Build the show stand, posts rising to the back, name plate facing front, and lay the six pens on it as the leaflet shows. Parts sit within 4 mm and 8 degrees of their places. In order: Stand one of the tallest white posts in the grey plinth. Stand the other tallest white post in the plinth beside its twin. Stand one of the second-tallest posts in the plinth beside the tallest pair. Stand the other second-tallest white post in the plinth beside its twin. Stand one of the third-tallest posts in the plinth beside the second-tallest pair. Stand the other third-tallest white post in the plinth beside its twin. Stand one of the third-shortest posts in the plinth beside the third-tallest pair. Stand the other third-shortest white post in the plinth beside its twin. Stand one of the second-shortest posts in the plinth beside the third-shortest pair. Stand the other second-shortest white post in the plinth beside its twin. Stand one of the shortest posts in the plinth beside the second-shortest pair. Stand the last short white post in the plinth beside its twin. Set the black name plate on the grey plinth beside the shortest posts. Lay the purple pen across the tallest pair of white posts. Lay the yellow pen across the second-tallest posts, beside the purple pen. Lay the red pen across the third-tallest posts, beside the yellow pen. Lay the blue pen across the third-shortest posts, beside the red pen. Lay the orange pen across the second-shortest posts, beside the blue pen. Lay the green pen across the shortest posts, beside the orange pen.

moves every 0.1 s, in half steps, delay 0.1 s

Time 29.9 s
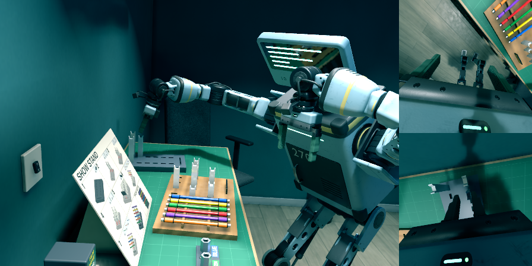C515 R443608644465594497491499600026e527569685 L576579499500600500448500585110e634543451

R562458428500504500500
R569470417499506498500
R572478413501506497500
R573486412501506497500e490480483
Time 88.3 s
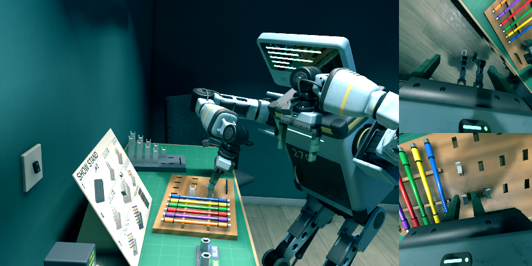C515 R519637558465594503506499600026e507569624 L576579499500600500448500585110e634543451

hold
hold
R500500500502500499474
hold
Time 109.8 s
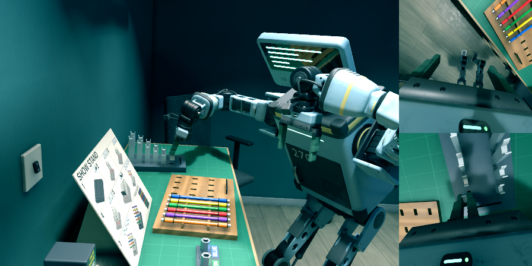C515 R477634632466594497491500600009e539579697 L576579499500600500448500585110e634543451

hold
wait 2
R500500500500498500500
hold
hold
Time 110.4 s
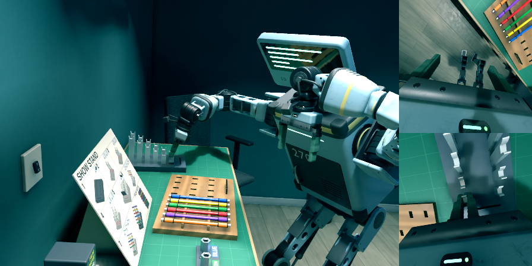C515 R477635632466594497490500600009e539579697 L576579499500600500448500585110e634543451

hold
R502504499
R502508499
R500512500501498502500
R500512500
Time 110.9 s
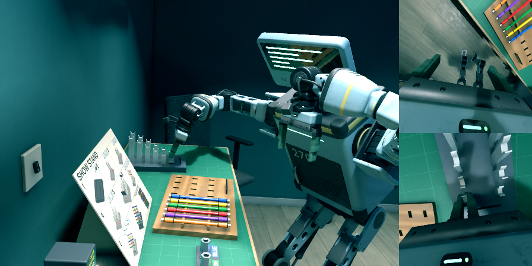C515 R477636632466594497490500599009e539579697 L576579499500600500448500585110e634543451

R501512502500500500500
R500510500
R500508500
hold
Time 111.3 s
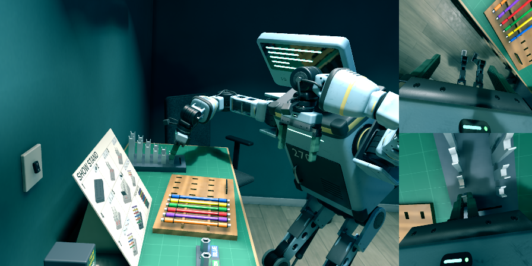C515 R477638632466594497490499599009e539579697 L576579499500600500448500585110e634543451

hold
hold
R500506500
R500514500
R500516500
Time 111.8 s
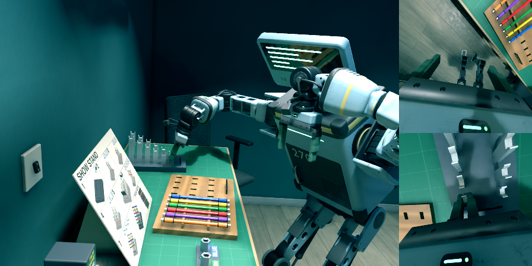C515 R477639632466594497490500599009e539579697 L576579499500600500448500585110e634543451

R500514500
R500508500
hold
hold
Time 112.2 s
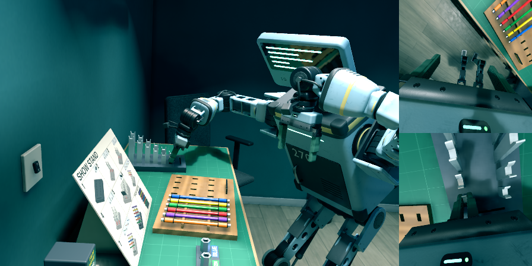C515 R477642632466594497490499599009e539580697 L576579499500600500448500585110e634543451

R500502500500500500517
hold
hold
hold
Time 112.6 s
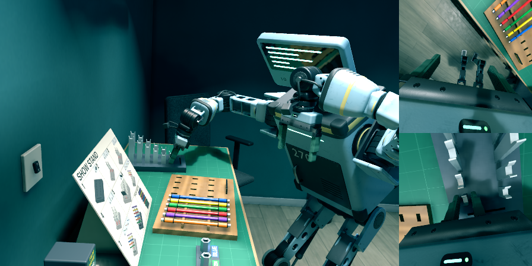C515 R477642632466594497490499599026e539580697 L576579499500600500448500585110e634543451

R500500500
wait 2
R500486500
R500472500
R500458500
R502448499
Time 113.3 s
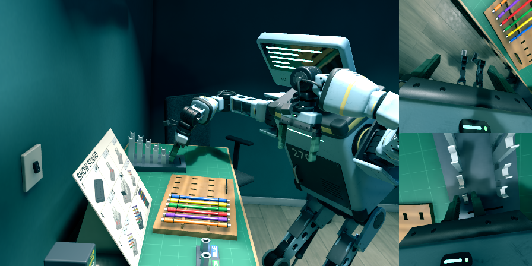C515 R477637632465594497490499599026e539579697 L576579499500600500448500585110e634543451

R515444486500502496500
R530448473499504491540
R549458453500504488540
R564470439500504488540e469484474 Le498500501
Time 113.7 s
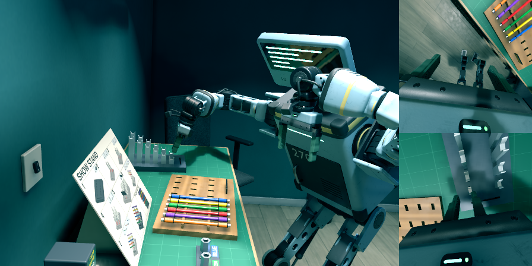C515 R483626627470595497492500600042e537578695 L576579499500600500448500585110e634543451

R572480429500506488540
R574486428499506487540
R578496428501506486538
R575500427499506487500
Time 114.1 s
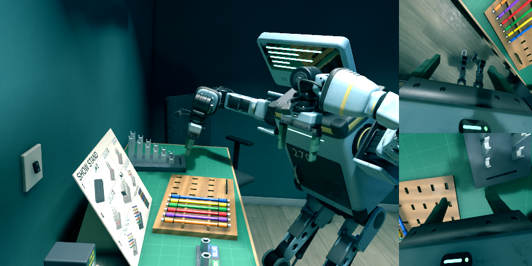C515 R499622611479598498496501600099e528574687 L576579499500600500448500585110e634543451

R575504427499506487500
R577506426499506487500e456480433
R577510426501504486500e454480427
R575514427501504486500e456488422
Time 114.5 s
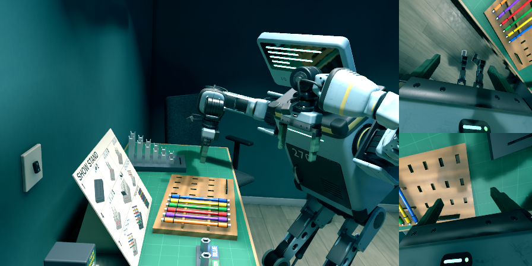C515 R515624596488599499501501600108e518570673 L576579499500600500448500585110e634543451

R576520429499506487500e461494419
R575522430499506487500e465496414
R567528437500504488500e470502418
R554532447500504488500
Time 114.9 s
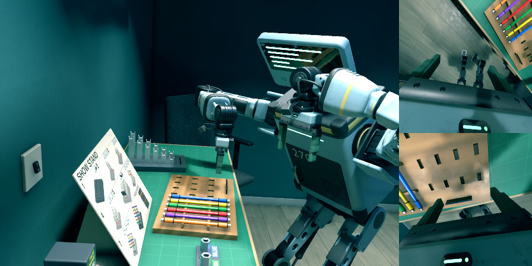C515 R531629581497600500505500600108e510570655 L576580499500600500448500585110e634543451

R535534465
R521532481
R509520492
hold
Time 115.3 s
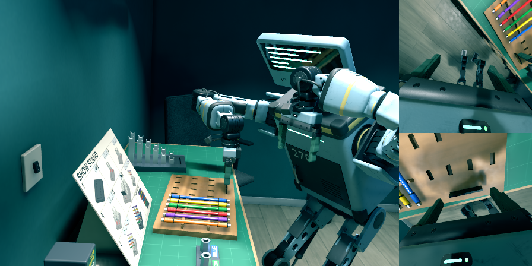C515 R536635576500600500506500600108e508573647 L576579499500600500448500585110e634543451

hold
R500516500
R500534500503500501500
R501540502
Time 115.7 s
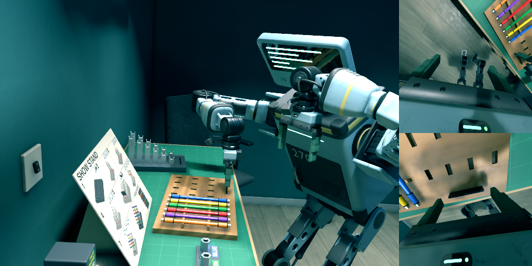C515 R536638576500600501506499600108e508574646 L576579499500600500448500585110e634543451

R500532500
R500522500
R500514500
hold
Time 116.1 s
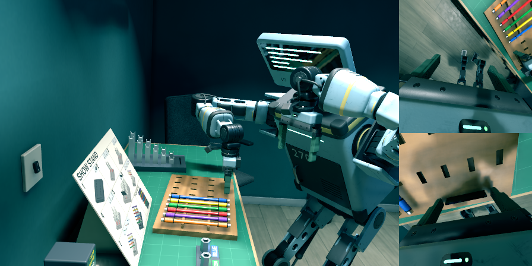C515 R536644576500600501506499600108e507577646 L576579499500600500448500585110e634543451

hold
R500500500498500501460
R500500500498500501460
R500500500500500500460
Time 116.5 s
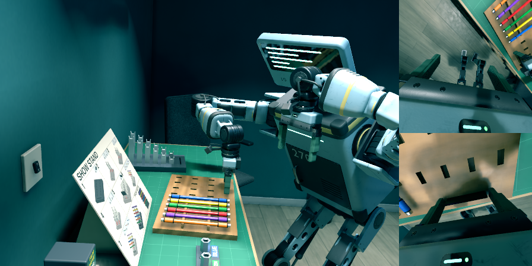C515 R536644576499600501506499600089e507578646 L576579499500600500448500585110e634543451

R500500500502500499460
R500500500500500500490
R500500500500500500490
R500500500500500500490
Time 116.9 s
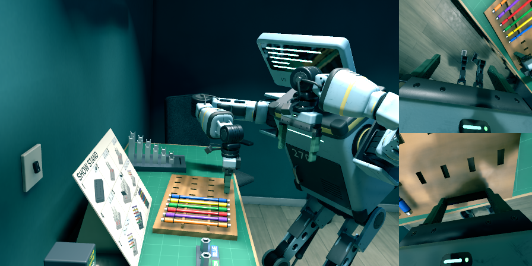C515 R536644576500600501506499600088e507578646 L576579499500600500448500585110e634543451

hold
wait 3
R500486500
R500472500e501478502
R500458500
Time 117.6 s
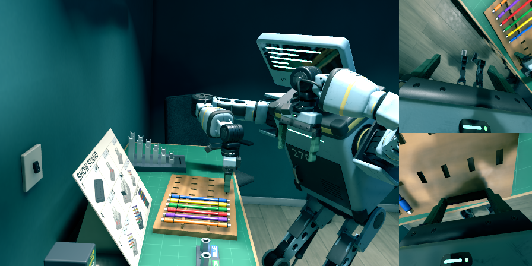C515 R536641576500600501506499600088e508576646 L576579499500600500448500585110e634543451

R499452503
R489448516
R475446533
R459456557500498500500
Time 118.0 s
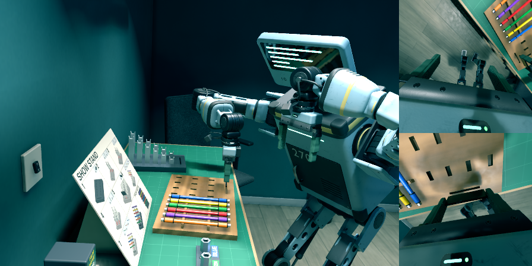C515 R534630579500600501506499600088e509570652 L576580498500600500448500585110e634543451

R444466575500494500500
R439478585502494499500e542502603
R435486587502494499500e548502597
R435494587501494502500
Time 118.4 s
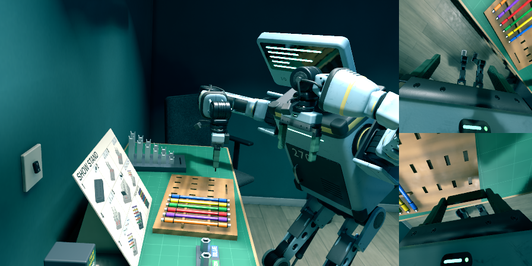C515 R521624596500600500501500600088e518571673 L576579499500600500448500585110e634543451

R437498586501494502500
R437502586503494501500
R437506586502494499500
R437510586500494500500
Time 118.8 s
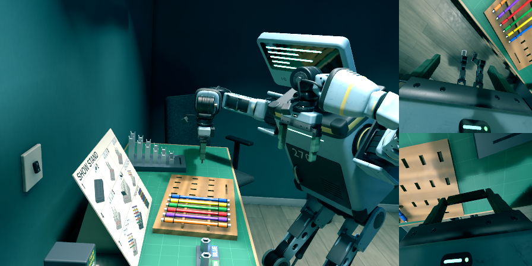C515 R508625615501600501497499600088e529575688 L576579499500600500448500585110e634543451

R437512586501494502500
R437518586501494502500
R440524582500494500500
R444530575500494500500
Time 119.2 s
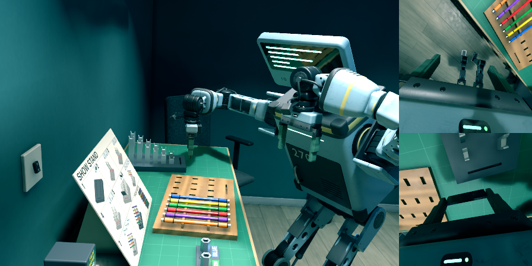C515 R495629633501600500492500600088e538578696 L576579499500600500448500585110e634543451

R453534563
R469536542
R483532522
R493518509
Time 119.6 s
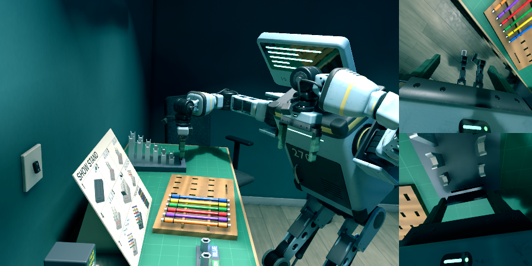C515 R488636643501600500491500600088e541579698 L576579499500600500448500585110e634543451

R498506504
hold
hold
hold
R501506497501500502500
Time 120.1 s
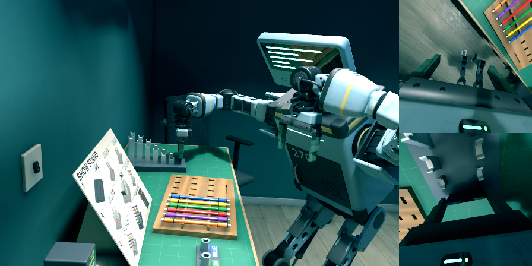C515 R488637644500600500491500600088e541579699 L576579499500600500448500585110e634543451

R501512497
R500514500
R500512500498500501500
R500512500
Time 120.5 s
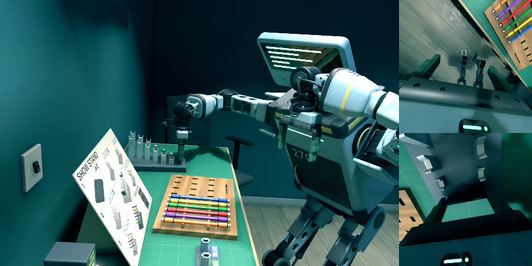C515 R488639643499600500491500600088e541579699 L576579499500600500448500585110e634543451

R500510500
R500510500
hold
R500500500
